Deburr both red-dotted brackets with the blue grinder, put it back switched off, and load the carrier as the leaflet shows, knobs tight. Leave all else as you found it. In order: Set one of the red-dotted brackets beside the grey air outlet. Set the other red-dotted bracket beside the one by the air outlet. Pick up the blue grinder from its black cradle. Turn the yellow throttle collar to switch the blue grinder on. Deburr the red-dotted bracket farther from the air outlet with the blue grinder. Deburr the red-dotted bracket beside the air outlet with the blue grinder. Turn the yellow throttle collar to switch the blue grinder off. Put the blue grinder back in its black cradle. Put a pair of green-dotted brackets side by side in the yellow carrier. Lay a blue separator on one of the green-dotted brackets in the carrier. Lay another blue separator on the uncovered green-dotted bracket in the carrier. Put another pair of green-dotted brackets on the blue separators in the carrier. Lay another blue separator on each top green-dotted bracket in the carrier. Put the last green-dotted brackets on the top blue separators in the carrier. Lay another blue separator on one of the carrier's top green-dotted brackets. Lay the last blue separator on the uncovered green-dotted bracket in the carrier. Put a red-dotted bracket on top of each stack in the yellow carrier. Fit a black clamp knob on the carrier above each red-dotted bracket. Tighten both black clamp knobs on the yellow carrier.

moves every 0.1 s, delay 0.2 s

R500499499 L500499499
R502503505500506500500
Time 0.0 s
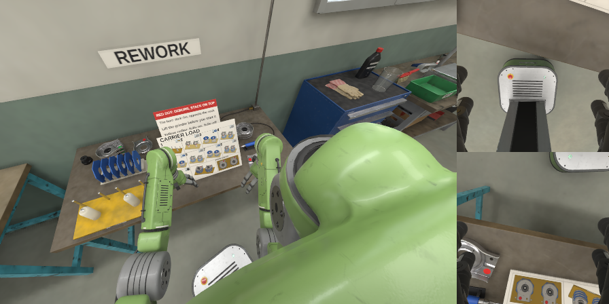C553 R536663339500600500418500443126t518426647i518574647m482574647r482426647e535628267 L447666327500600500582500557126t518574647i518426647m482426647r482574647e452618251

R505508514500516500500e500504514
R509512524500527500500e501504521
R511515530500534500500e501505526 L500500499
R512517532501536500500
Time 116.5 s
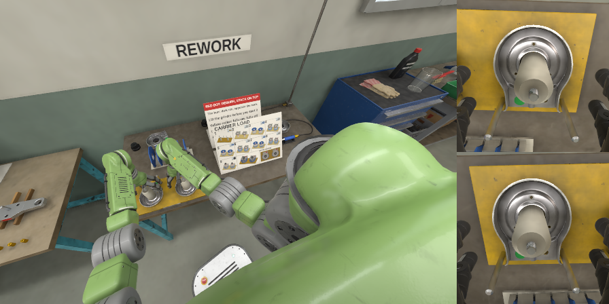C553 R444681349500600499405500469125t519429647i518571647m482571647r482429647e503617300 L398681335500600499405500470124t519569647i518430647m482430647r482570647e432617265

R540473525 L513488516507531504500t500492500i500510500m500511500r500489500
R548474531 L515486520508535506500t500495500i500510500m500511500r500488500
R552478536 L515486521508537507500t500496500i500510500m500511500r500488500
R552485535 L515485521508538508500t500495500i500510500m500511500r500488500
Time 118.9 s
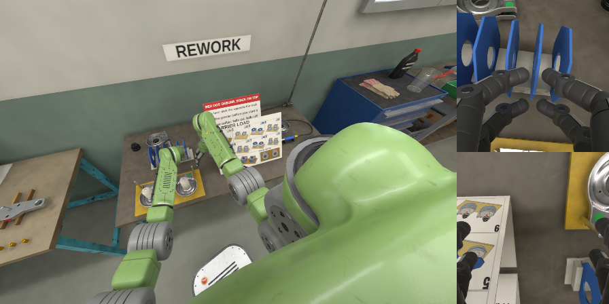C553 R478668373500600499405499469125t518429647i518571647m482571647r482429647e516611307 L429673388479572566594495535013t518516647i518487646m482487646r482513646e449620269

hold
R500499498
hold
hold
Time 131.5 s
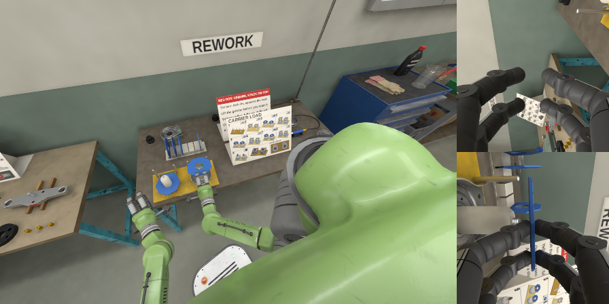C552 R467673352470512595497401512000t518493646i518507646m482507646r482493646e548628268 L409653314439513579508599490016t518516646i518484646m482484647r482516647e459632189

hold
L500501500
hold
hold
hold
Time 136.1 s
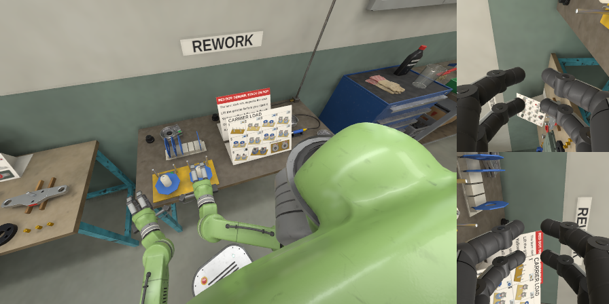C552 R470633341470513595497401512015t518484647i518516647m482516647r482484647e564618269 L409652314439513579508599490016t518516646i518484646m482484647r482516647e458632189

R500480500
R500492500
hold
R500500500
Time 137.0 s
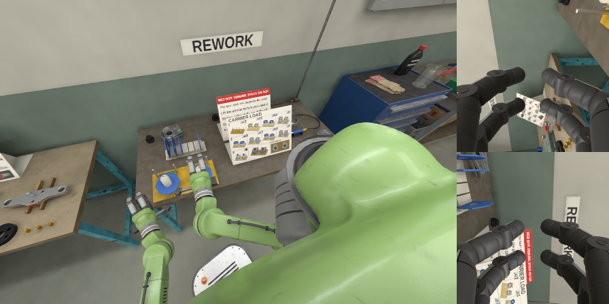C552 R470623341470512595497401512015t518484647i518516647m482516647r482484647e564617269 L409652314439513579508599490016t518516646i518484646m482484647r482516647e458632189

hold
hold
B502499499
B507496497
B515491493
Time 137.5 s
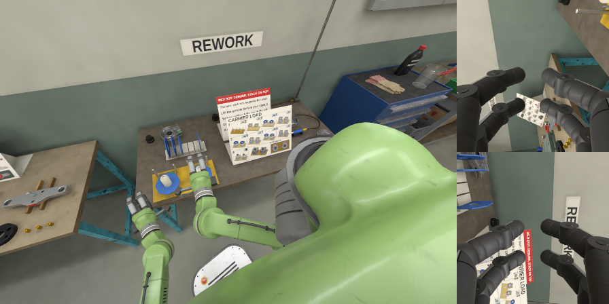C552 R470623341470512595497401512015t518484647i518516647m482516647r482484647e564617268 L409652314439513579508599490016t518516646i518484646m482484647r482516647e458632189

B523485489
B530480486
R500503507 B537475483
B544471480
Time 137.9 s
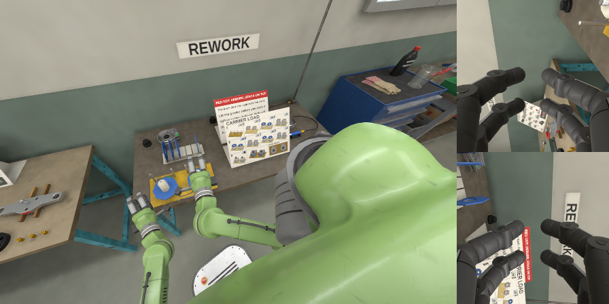C552 R470623342470512595497401511015t518484647i518516647m482516647r482484647e564617271 L409652315440513579508599490016t518516646i518484646m482484647r482516647e458632192

B549467477
B553465475
B556462473
B558461472
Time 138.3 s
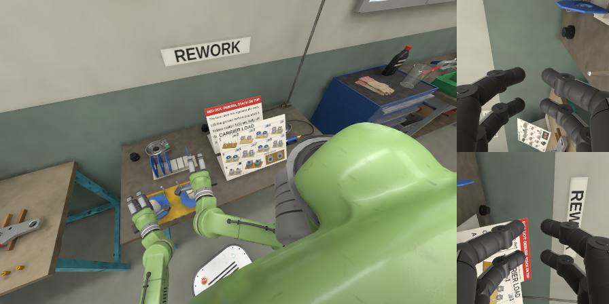C552 R470623341470512595497401512015t518484647i518516647m482516647r482484647e565617269 L409652314439513579508599490016t518516646i518484646m482484647r482516647e458632190

B559460471
B559460471
B559460472
B556462473
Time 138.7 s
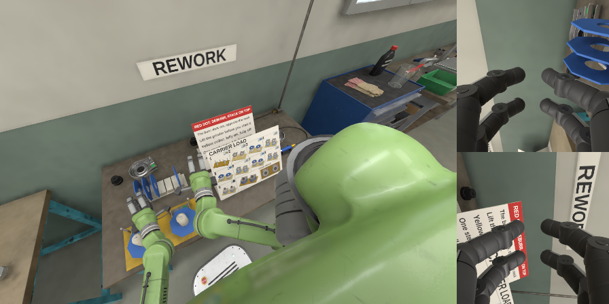C552 R470624341470512595497401512015t518484647i518516647m482516647r482484647e565617268 L409652314439513579508599490016t518516646i518484646m482484647r482516647e459632189

B553464475
B549467477
B544471479
B538475482
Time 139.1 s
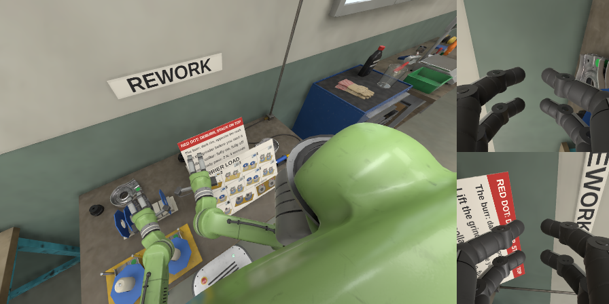C553 R470624341470512595497401512015t518484647i518516647m482516647r482484647e564617265 L409653313439513578508599489016t518516646i518484646m482484647r482516647e459632185

B531479485
B524484489
B516490492
B508495496
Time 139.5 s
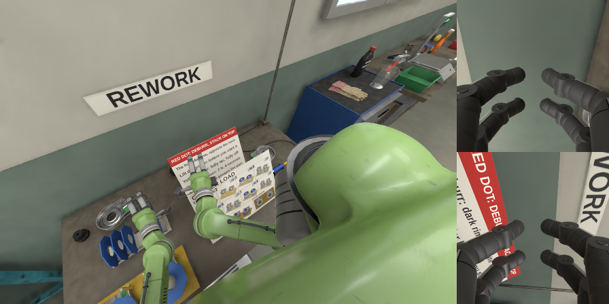C553 R470624340470512595497401512015t518484647i518516647m482516647r482484647e565617267 L409652313439513578508599489016t518516646i518484646m482484647r482516647e458632188

hold
hold
hold
hold
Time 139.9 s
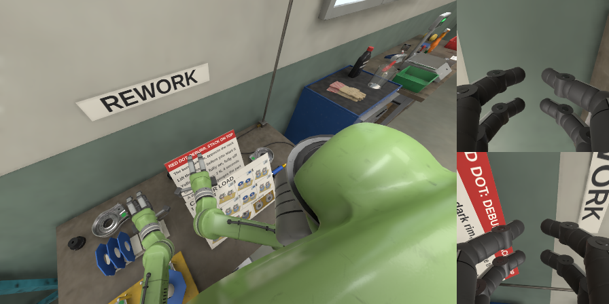C552 R470623341470512595497401512015t518484647i518516647m482516647r482484647e565617268 L409652313439513578508599490016t518516646i518484646m482484647r482516647e458632189

hold
R500500514494501509500t500499500m500501500e495507494 L494500501502496491500t500502500i500498500m500498500r500502500
R499499526489503518500t500494500i500506500m500506500r500494500e487515488 L489499499504491481500t500507500i500493500m500493500r500507500
R499498533485505524500t500488500i500511500m500512500r500489500e479522487 L484498497506486474500t500512500i500487500m500488500r500512500e500497505
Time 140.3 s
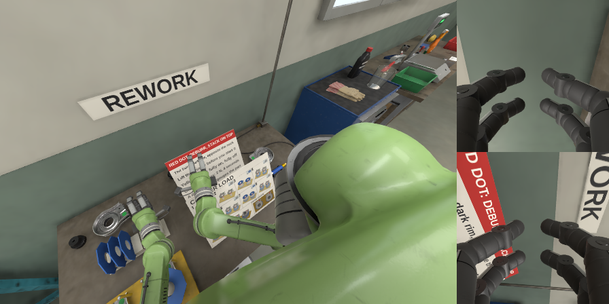C552 R470623343470514594501401515016t518484647i518516647m482516647r482484647e564618267 L408652313438515577513599491017t518516646i518484646m482484647r482516647e458632190

R498498536483506527500t500485500i500516500m500516500r500484500e473519491 L481498496508482470500t500516500i500484500m500484500r500516500e499496517
R498497539482507529500t500483500i500518500m500518500r500483500e468513497 L480498496509478470500t500517500i500482500m500482500r500518500e498498522
R498497541482508530500t500483500i500518500m500518500r500482500e466507504 L480498497510476471500t500517500i500482500m500482500r500518500e496500526
R498499543481510531500t500483500i500518500m500518500r500482500e464505511 L480499498511474474500t500517500i500482500m500482500r500518500e496503529
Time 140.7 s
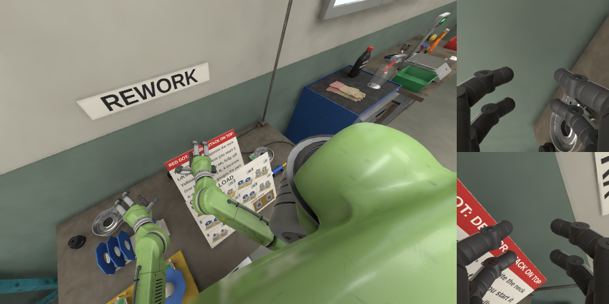C552 R469623358471524593539415534048t518467647i518532647m482532647r482468647e553625264 L400652312431534564551586510051t518534646i518467646m482467647r482533647e458630197

R499498545480512532500t500483500i500518500m500518500r500481500e463503519 L480498498512472476500t500517500i500482500m500482500r500518500e494502533
R499498545480513532500t500483499i500518499m500518499r500482499e463502526 L480499498512470478500t500517500i500482500m500481500r500518500e493502536
R499498544480514531500t500482499i500518499m500518499r500482499 L479498497513469479500t500516500i500482500m500482499r500518499e492501538
R502498540480515531500t500483499i500518499m500518499r500482499 L478498496514469480500t500517500i500482500m500482499r500518499
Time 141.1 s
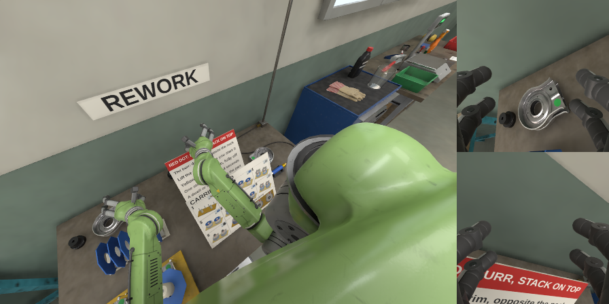C552 R469622376473536589577452543093t518445647i518554647m482554647r482446647e538627271 L392652310425551543566559546096t518556647i518445647m482444647r482555647e456631209

R505497536480517531500t500489501i500514500m500514500r500486500 L478497496514470479500t500511500r500513499
R510498529480518530500t500494501 L478498495514470478500t500506500i500494500
R514497522481519529500t500496500 L478497495514470478500t500502500
R518498517481520528500t500499499 L478498495512469479500
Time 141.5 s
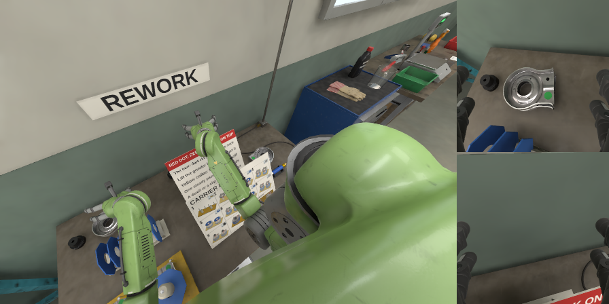C553 R471622392474549583596503528126t518427647i518574647m482574646r482426647e528625283 L383652308429567522551526582126t518573647i518426647m482427646r482574646e452630223

R520498514481521527500 L477499496511468480500
R521499514482522527500 L477504496511468481500
R520498514482524526500 L477511495511467481500
R520498513482525525500 L477523495511467481500
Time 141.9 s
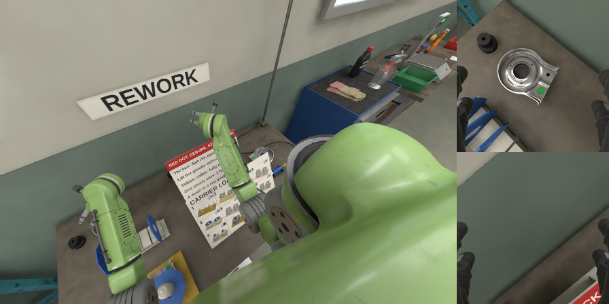C553 R478622399476560576589545493126t518426646i518574647m482574647r482426647e525623292 L373653306445583507512500599126t518574647i518426647m482426646r482574646e443625238

R520498513482525524500 L476532495511468481500
R520499513483526523500 L476541494510468481500
R520498514483527522500 L476545494510468481500
R520498514483528521500 L477547493508468481500
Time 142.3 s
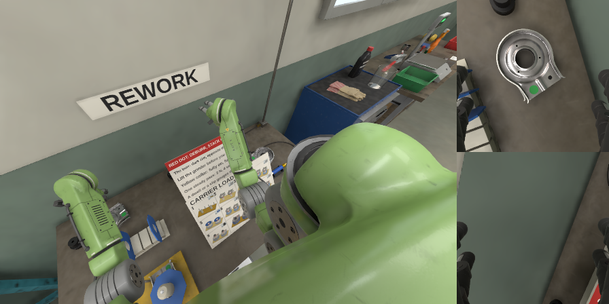C553 R487622404479571567558565450126t518426646i518574647m482574647r482426647e524619301 L364666304469595499463489592126t518574647i518426647m482426646r482574646e431623246

R521498513484529521500 L478547494506469482500
R521498513484530519500 L482542495504474486500
R521498514484531518500 L488535496502482490500
R521498514485532518500 L495520497501491495500
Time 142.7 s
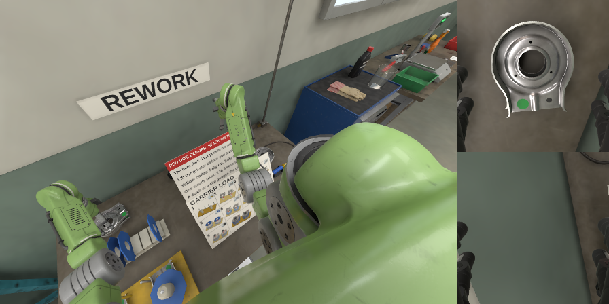C553 R495622410481579559516562423126t518426646i518574647m482574647r482426647e525615309 L357684302493600499428496569126t518574647i518426647m482426646r482574646e420621250

R521499514485532517500
R522499513485533516500 L502500499
R522498513486533514500
R522501513486534513500
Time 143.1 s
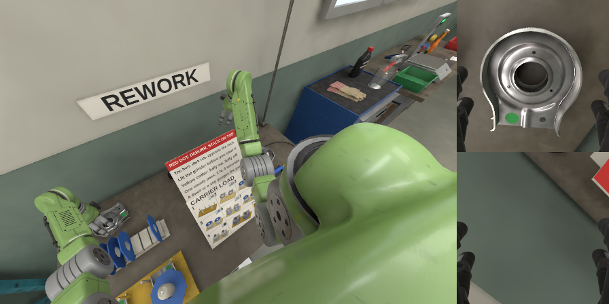C553 R504622416485587546458537417126t518426646i518574647m482574647r482426647e527607322 L354691301501600499420501559126t518574647i518426647m482426646r482574646e413619252

R522505511487535512500
R525515505487535511500
R530525499488535510500
R534537493488535508500
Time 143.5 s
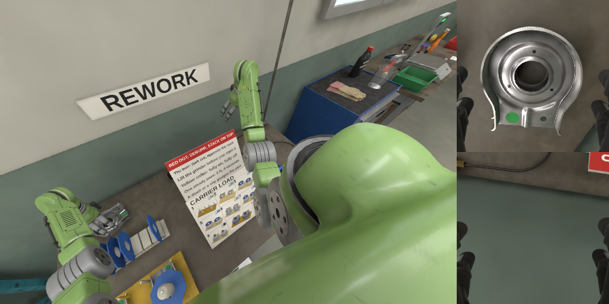C553 R514625420489593534417511445126t518426646i518574647m482574647r482426647e529602330 L354692301500600499420500560126t518574647i518426647m482426646r482574646e413619252

R536545488489533507500
R537550485490532506500 L501499499
R537551484490532505500
R537551484490533504500
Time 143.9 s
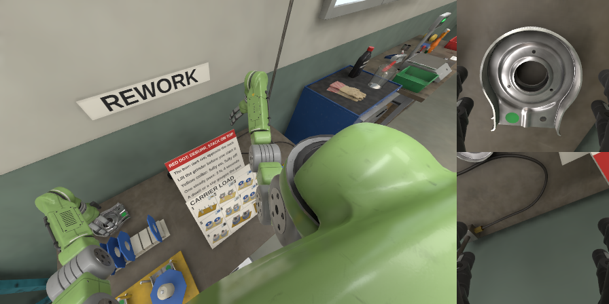C553 R528643416493597523401495490126t518426646i518574647m482574647r482426647e535609329 L354691301500600500420500560126t518574647i518426647m482426646r482574646e413619252

R536551485491533503500
R536551485491533502500
R536550485491533501500
R536550485492532499500
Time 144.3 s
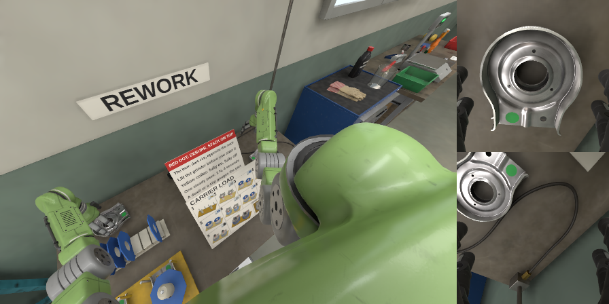C553 R544666410496599511408492538126t518426646i518574647m482574647r482426647e540616327 L354692302500600499420500560126t518574647i518426647m482426646r482574646e413619252

R534549485493530499500
R527543488495525499500
R518534491497518499500
R509519495499509498500
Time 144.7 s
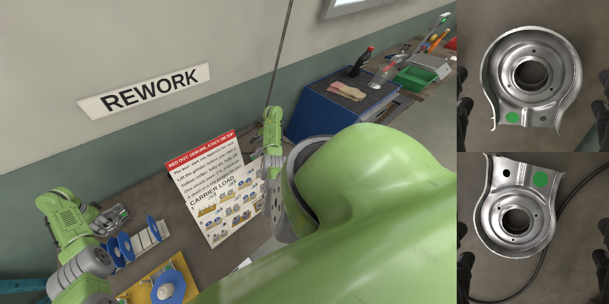C553 R557686404499600501433498574126t518426646i518574647m482574647r482426647e545619327 L354692302500600500420500560126t518574647i518426647m482426646r482574646e412619252

hold
R500498499
R500498498500500500500
hold
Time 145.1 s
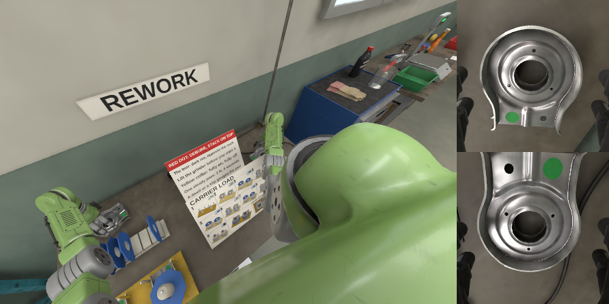C553 R560691403500600500439500579126t518426646i518574647m482574647r482426647e546619328 L354692302500600499420500560126t518574647i518426647m482426646r482574646e413619252

R500499499
Re500496502
Re500490503 Le498497502
hold
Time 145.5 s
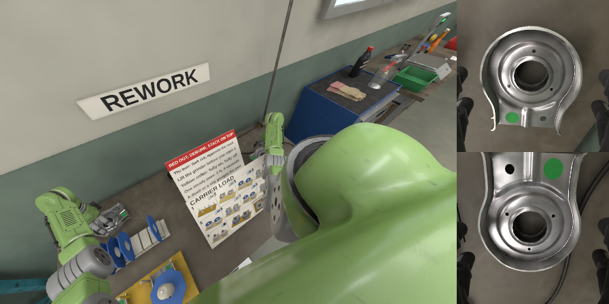C553 R560692403500600500439500579126t518426646i518574647m482574647r482426647e546619328 L354692302500600499420500560126t518574647i518426647m482426646r482574646e413619252

hold
hold
hold
hold
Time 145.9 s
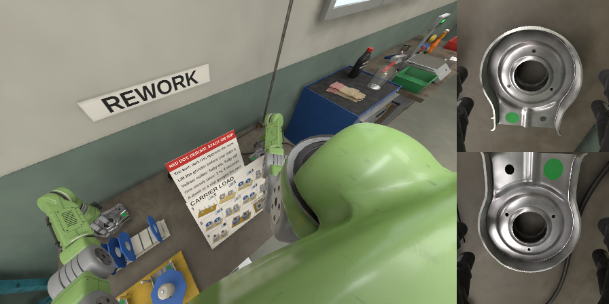C553 R560693403500600500439500579126t518426646i518574647m482574647r482426647e546618328 L354693302500600499420500560126t518574647i518426647m482426646r482574646e412620252

R500499499
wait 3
R500505496500503500500t500504500i500497500m500497500r500503500 L500506497501504500500t500497500i500503500m500504501r500496501
R500511494501506500500t500506500i500495500m500495500r500505500 L500512496501507500500t500495500i500505500m500506501r500494501
R500513494501505500500 L501514497500505500500t500495500m500505500r500494500
R500512497t500504500i500496499m500496499r500504499 L500511498t500496500i500504500m500504500r500496500
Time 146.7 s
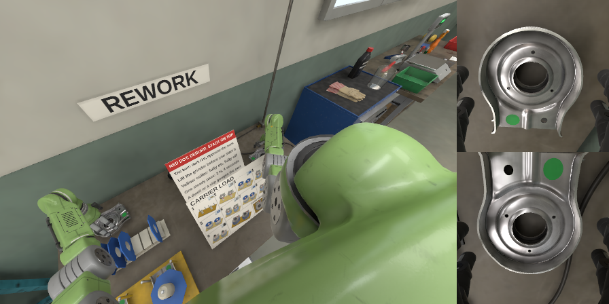C553 R560695402500600500442500582124t518430646i518570647m482571647r482429647e546619327 L354696301500600500423500564125t518571647i518430647m482430647r482571647e412620251

R500508499500501500500t500503501i500496500m500496500r500504500 L500507499t500497500i500504500m500504500r500496500
R500504499t500503500i500496500m500495500r500504500 L500504499t500497500m500504500r500496500
Rt500503500i500495500m500495500r500505500 Lt500497500i500503500m500499500r500496500
Rt500498500m500495500 L500500499t500497500i500503500r500501500
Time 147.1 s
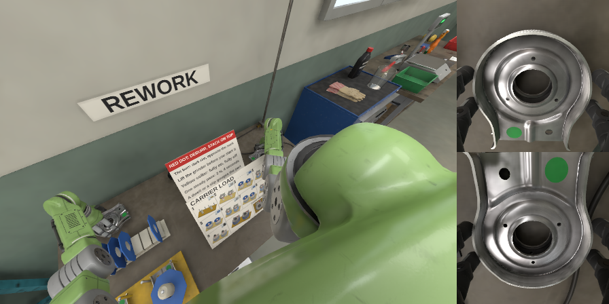C553 R560699402500600500444500583115t518434647i518565647m482565647r482434647e546620328 L354699301500600500424500565116t518566647i518434647m482434647r482565647e412620252

Rt500503501i500494501m500494501r500506501 Lt500497500i500499500m500499500
Rt500512503i500483503m500483503r500517503 Lt500499500i500499500r500499500
Rt500520503i500471503m500471503r500530503 Lt500494501i500512502m500512502r500487502
Rt500520502i500469502m500468502r500532502 Lt500486502i500525503m500524504r500475503
Ri500469502r500532502 Lt500480502i500532502m500532503r500468502
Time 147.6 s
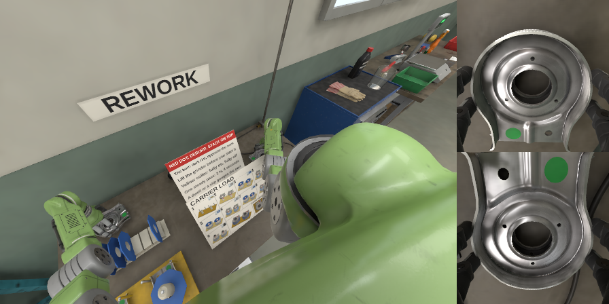C553 R560699402500600500444500583111t518436647i518563647m482562647r482436647e546620328 L354699301500600500424500565112t518563647i518435647m482434647r482564647e412620252

Rt500519502
R500498498
L500499498
hold
hold
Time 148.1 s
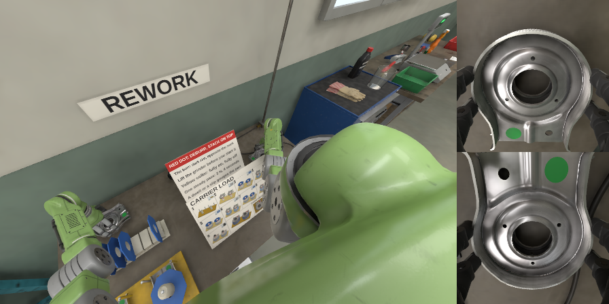C553 R560699402500600500444500583110t519436647i518562647m482562647r482437647e546620327 L354699301500600500424500565109t519562647i518437647m482436647r482563647e412620252

R500480498 L501481498
R501461498 L501462499
R501444499 L499446499
R500435498 L500440498
R500429499 L500444499
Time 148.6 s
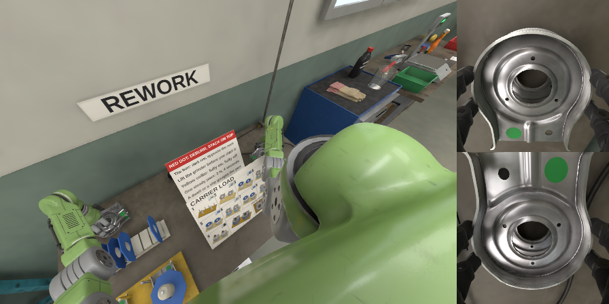C553 R560690401500600500444500583110t519436647i518562647m482562647r482437647e546620324 L355690300500600500424500565109t519562647i518437647m482436647r482562647e414620250

R500429499 L500455499
R500430500 L500475499
R499430500 L499489500
R499430500
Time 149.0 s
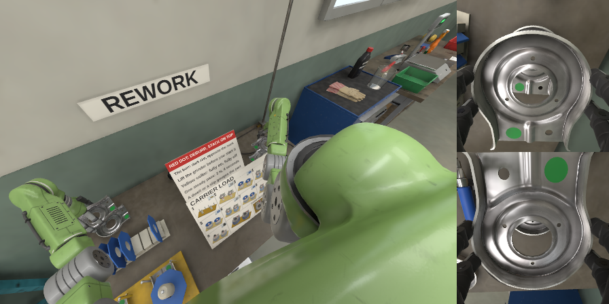C553 R560662401500600501444499583110t519436647i518562647m482562647r482437647e546612326 L354670301499600500424499565109t519562647i518437647m482436647r482562647e413616251

R500432499
R500441498
R500455498
R500473498e499465499 Le498500501
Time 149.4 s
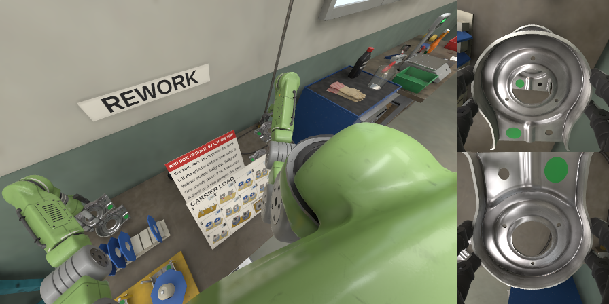C553 R560635401500600501444500583110t519436647i518562647m482562647r482437647e547596329 L355669301500600500424500565109t519562647i518437647m482436647r482562647e413615251

Re499476498 Le498501502
hold
hold
B499501501
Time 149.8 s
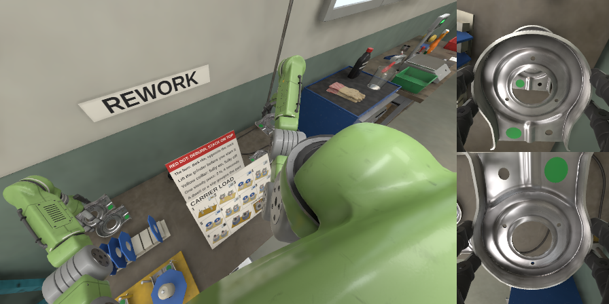C553 R560627402500600500444500583110t519436647i518562647m482562647r482437647e547588329 L354670301500600500424500565109t519562647i518437647m482436647r482562647e413617251

B495505505
B486512513
B475521522
B465529531
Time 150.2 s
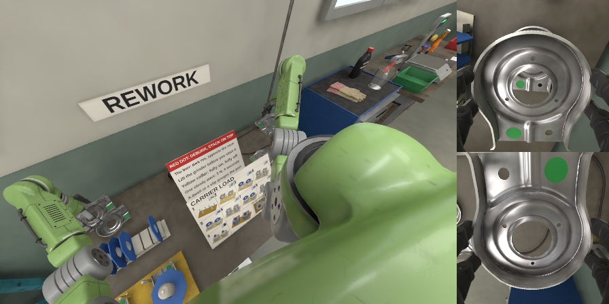C553 R560628401500600500444500583110t519436647i518562647m482562647r482437647e545588326 L354670300500600499424500565109t519562647i518437647m482436647r482563647e412617247

B458535538
B453540543
B450542545
B450541545
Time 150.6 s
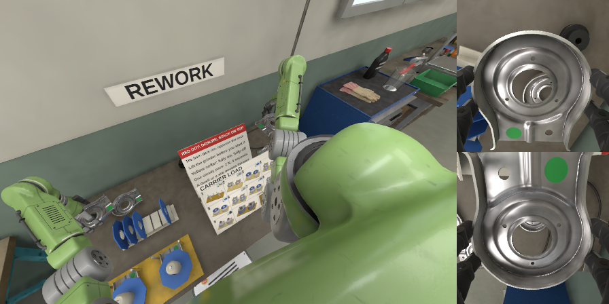C553 R560627400500600500444500583110t519436647i518562647m482562647r482437647e544588324 L354670299500600500424500565109t519562647i518437647m482436647r482562647e412617244

B453539542
Rt499519502i501470501m501469501r501532502 B459535538
Ri501470501m501470501r501532502 B465529532
Ri501470501m501470501r501532502 B474522524
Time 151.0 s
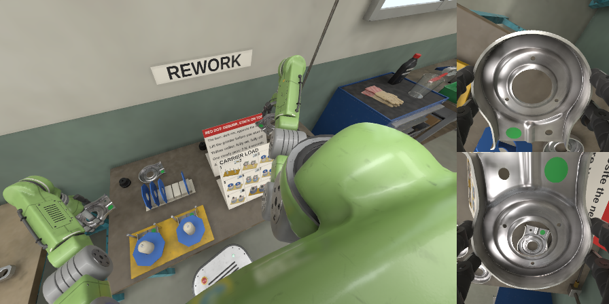C552 R560627402500600500444500583110t519436647i518562647m482562647r482437647e546588328 L355670301500600500424500565109t519562647i518437647m482436647r482562647e413617249

Ri501470501m501469501r501532502 B484514515
Ri501470501m501469501r501532502
Ri501470501m501469501r501532502
Ri501470501m501469501r501532502
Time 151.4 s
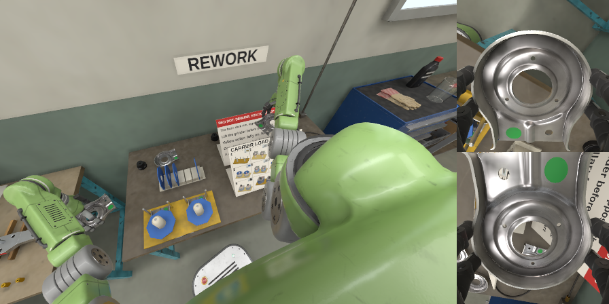C552 R560626403500600501444500583110t519436647i518562647m482562647r482437647e547588332 L355670302500600500424500565109t519562647i518437647m482436647r482562647e413617254

Ri501470501m501470501r501532502
Ri501470501m501469501r501532502
Ri501470501m501469501r501532502 Li501531502m501529503r501469502
Ri501470501m501469501r501532502
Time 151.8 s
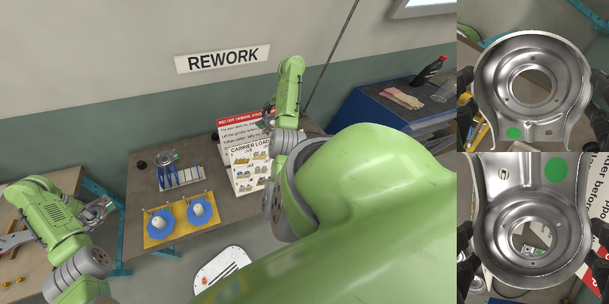C553 R560628401500600500444500583110t519436647i518562647m482562647r482437647e546588327 L354670300500600499424500565109t519562647i518437647m482436647r482562647e413617249

Ri501470501m501470501r501532502
R500499500i502470501m502470501r502532502
Ri502470501m502470501r502532502
Ri502470501m502469501r502532502 L501498500
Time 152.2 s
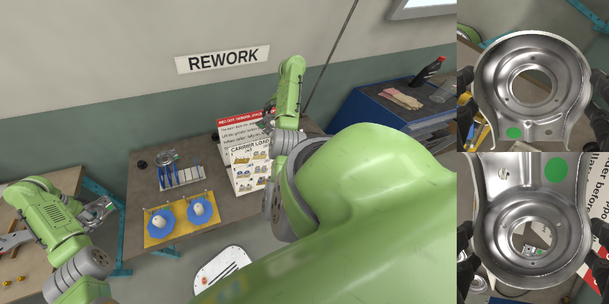C552 R560627402500600500444500583110t519436647i518562647m482562647r482437647e547588330 L355670301500600500424500565109t519562647i518437647m482436648r482562647e413617252

R488497500500492500500i502470501m502469501r502532502e494495501 L512498498500495500500e499500501
R470494502500482500500i502470501m502470501r502532502e486491502 L527498496500488500500i501531502m501529502r501469501e517513494
R452493505500471500500i502470501m502470501r502532502e489494503 L543499496501481500500e529519490
R441493507500464500500i502470501m502470501r502532502 L554500497501476500500
